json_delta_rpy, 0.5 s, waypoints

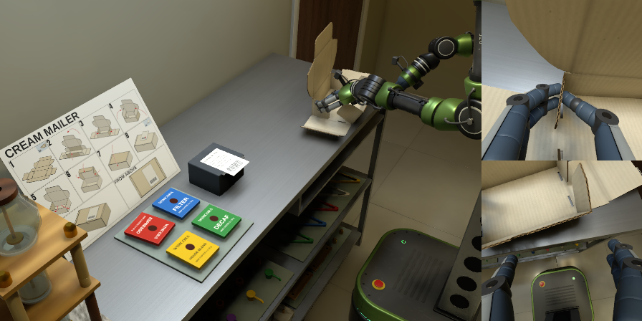R 318 -92 50, 53 -5 -85, -9 -100 0, 126, tips 0 -75 146, 12 74 147, -12 74 147. L 480 87 55, 80 7 -60, 11 -99 3, 0, tips 0 6 143, 12 -7 145, -12 -9 146. Base. Camera -122 1429 891, 46 -66 -59, -82 -57 0

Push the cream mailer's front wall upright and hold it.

{"right": {"position": {"x": 37.9, "y": 16.2, "z": 4.3}, "rotation": {"roll": 0.0, "pitch": 0.1, "yaw": 0.0}, "thumb": {"thumb_x": 0.0, "thumb_y": -0.1, "thumb_z": -0.6}, "index": {"index_x": 0.0, "index_y": 0.1, "index_z": 0.5}, "middle": {"middle_x": 0.0, "middle_y": -0.3, "middle_z": -0.1}}, "left": {"position": {"x": -4.1, "y": -2.2, "z": -9.6}, "rotation": {"roll": 0.2, "pitch": -1.2, "yaw": -0.4}, "thumb": {"thumb_x": 0.0, "thumb_y": -24.0, "thumb_z": -15.0}, "index": {"index_x": 0.0, "index_y": 18.9, "index_z": -9.0}, "middle": {"middle_x": 0.0, "middle_y": 24.0, "middle_z": -13.9}}, "base": {"forward": 0.1, "left": 0.0, "turn_left": 0.0}}
